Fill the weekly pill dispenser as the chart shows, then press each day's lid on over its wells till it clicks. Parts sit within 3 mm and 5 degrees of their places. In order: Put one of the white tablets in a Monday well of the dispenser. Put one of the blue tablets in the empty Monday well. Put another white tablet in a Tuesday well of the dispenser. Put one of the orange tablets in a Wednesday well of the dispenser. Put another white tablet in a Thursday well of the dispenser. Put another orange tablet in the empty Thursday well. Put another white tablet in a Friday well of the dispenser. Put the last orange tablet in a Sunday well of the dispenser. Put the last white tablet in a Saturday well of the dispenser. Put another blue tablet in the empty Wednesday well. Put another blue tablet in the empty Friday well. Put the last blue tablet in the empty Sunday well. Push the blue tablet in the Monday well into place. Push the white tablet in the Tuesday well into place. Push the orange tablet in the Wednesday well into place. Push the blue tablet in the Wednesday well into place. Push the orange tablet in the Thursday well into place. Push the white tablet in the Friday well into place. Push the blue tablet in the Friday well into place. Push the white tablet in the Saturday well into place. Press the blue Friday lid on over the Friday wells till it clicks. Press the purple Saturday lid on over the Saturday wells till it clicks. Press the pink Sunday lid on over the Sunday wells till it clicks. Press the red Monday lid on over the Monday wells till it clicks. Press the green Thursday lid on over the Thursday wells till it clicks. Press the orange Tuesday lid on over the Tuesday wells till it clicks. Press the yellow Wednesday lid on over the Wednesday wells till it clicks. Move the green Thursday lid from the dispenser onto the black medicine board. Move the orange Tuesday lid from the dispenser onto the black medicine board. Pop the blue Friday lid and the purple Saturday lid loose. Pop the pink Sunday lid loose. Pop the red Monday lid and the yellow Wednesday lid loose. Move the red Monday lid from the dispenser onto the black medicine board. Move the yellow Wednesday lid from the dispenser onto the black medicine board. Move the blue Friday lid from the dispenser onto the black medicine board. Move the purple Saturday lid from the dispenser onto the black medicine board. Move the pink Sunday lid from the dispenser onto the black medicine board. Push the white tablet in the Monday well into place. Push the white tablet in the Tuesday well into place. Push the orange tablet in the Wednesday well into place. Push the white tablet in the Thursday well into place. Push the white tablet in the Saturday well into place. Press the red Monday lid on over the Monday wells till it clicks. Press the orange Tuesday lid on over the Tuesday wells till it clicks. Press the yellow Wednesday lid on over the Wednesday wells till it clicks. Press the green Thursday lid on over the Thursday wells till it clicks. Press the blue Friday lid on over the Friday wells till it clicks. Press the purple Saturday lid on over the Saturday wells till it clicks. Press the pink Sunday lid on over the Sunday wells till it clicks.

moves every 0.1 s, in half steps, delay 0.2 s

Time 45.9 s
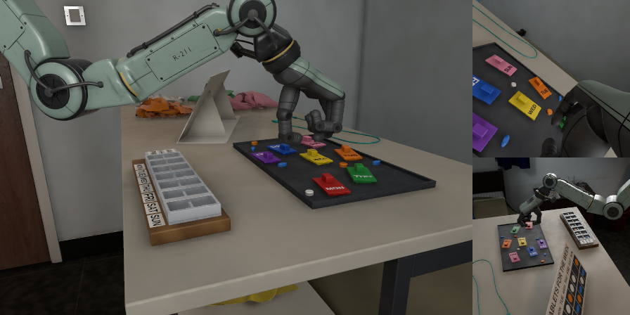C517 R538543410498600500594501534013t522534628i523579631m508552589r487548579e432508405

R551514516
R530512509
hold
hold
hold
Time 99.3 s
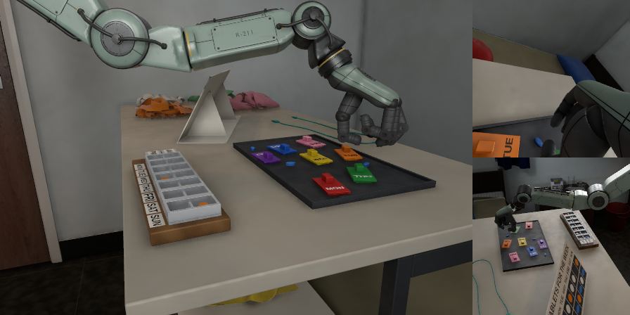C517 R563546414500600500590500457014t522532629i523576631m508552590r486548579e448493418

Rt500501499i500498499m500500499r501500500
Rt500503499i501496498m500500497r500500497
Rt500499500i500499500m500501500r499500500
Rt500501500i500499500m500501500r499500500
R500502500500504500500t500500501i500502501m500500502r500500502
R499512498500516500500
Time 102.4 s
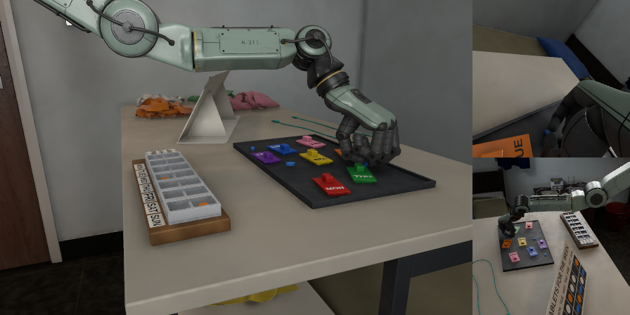C517 R563556414500600500576500435000t523543629i525565631m508552586r487548576e452488421

R475478497500492500500i501495497m500500496r500501497
R462482494500488500500
R452484494500484500500m500500496r500501497
R445484495500482500500
R439486494500482500500m500501497r500501497
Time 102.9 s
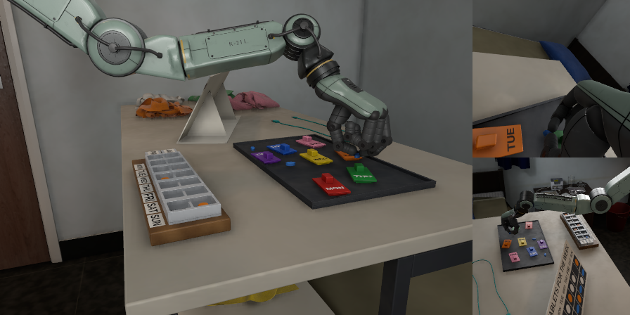C517 R554550413501600500582499443000t522543629i525565631m508552579r487550571e442500419

R434486490500480503500
R426486489500476503500
R417486488501474502500m500501499r500501499
R407488488501472502500
R401490486501470502500
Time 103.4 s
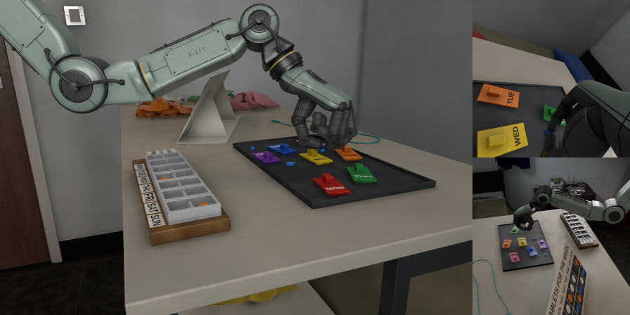C517 R536546411501600500592499460000t522543629i525565631m508553577r487551568e424515415

R398492486500468503500
R398492486500468503500
R398496483500470503500
R398498483501470502500
R397502481501468502500
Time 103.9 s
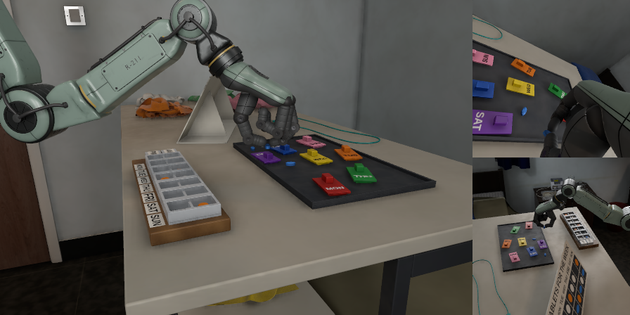C517 R508543407501600500599499488000t522543629i525565631m508554576r487551568e400526411

R398504480500468503500
R400508479500468503500
R402512478501470504500
R409516477502472503500
R420518479501474502500
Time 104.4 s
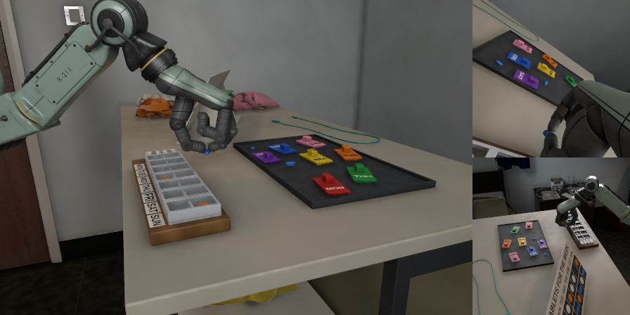C517 R480544402501600500598499517000t522543629i525565631m508554576r487551568e378530410

R438518482500480503500
R456516486500486503500
R478510492500492503500
hold
hold
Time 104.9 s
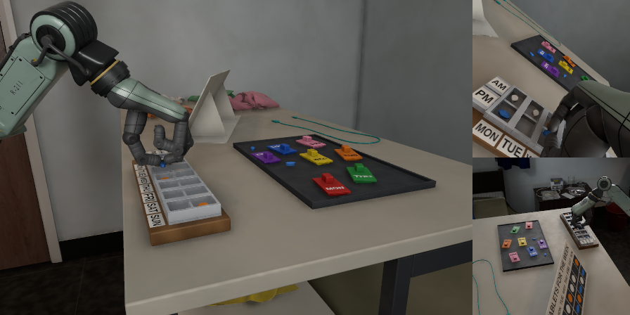C517 R465548398500600500594500534000t522543629i525565631m508554576r487551568e368530413

R500500500500500500500
hold
Rt501504498i500496497
R500504497t500501499i500498499
R500508497t500499500i500501500
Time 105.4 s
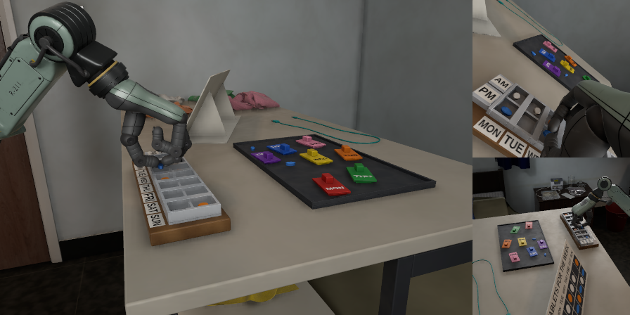C517 R465548398500600500594500534000t522543629i525565631m508554576r487551568e368530413

hold
R500498500t500499500i500502500
R500488500t500497500i499506500m500499504r500499504
R506478501500498500500t500494500i499508500m500500507r500499506
R525474509500484500500t500493500i499509500m500500507r500499506
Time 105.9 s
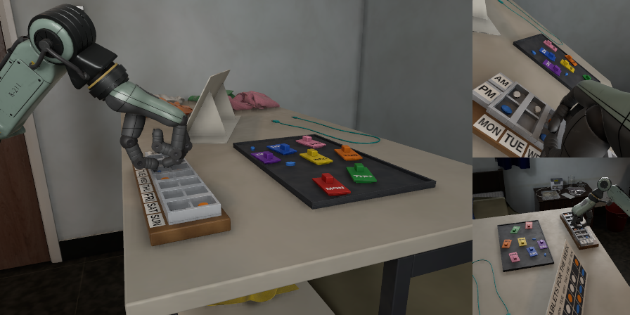C517 R465548397500600500594500534000t522541629i525568631m508553577r487551569e368530413

R546476517500472500500t500496500m500500507r500499506
R560482522500466500500t500499500m500499506r500499505
R565488525501462502500t500501500m500499505r500499505
R566490527500462500500r500499503
R565492525502464499500
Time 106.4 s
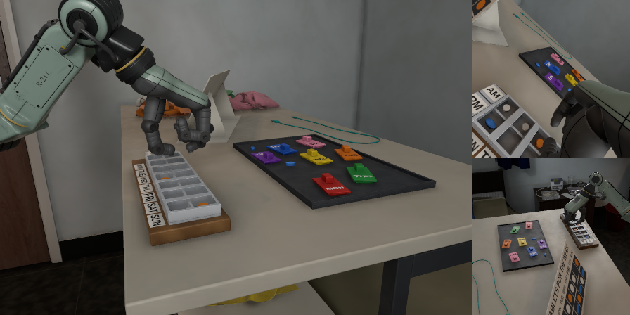C517 R479543402499600500580501560010t522536629i524577631m508552588r487549579e386529407

R565494525502462499500
R565498525500462500500
R568498526502464499500m500500501
R567500524502464499500
R565500525502464499500
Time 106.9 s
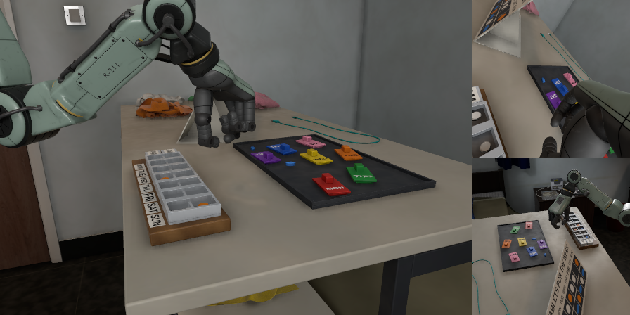C517 R496542409499600500557500582009t522536629i524577631m508552589r487548580e409522402

R565502525499464498500
R565504525499462498500
R565506525502464499500
R561508523502466499500
R554508521500470497500
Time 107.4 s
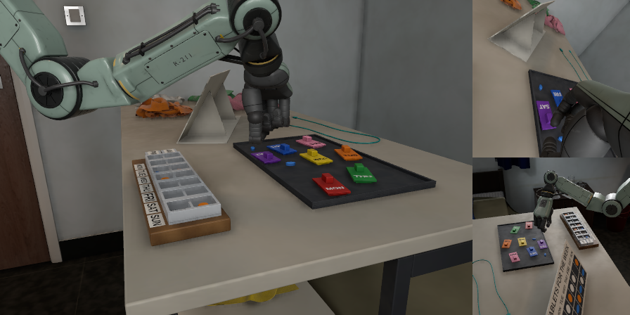C517 R514543416499600500524500597009t522536629i524577631m508552590r487548580e431509401

R548510519500474497500
R539514515499476498500
R529512511499482498500
hold
hold
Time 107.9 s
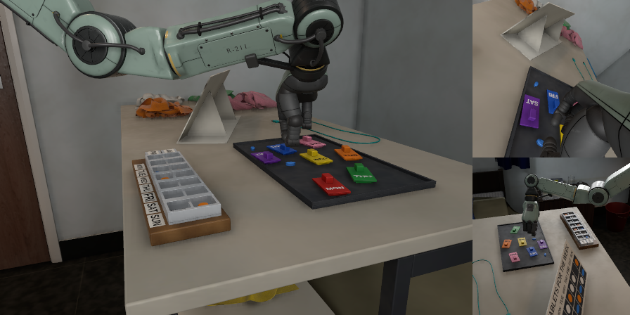C517 R526546420499600500499500600009t522536629i524577631m508552590r487548580e447493402

R497500500
hold
R500514500
R500536500
R500546500
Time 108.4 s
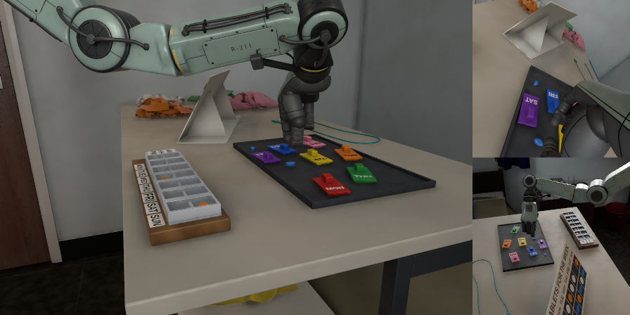C517 R527547420500600500499500600009t522536629i524577631m508552590r487548580e447493402

R500538500
R500524500
R499514498
R500508500
hold
